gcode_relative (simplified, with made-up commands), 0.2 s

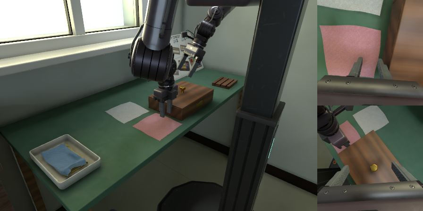R 275 -182 183, 27 38 -88, 82 -57 0, 110. L 257 -1 41, 0 0 -100, -7 -100 0, 39. Base. Camera -196 668 482, 53 -72 -45, -81 -59 0

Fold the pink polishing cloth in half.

T1 G91 G1 X-0.2 Y0.3 Z0.1
T2 G91 G1 X0.4 Y-0.3 Z-13.4
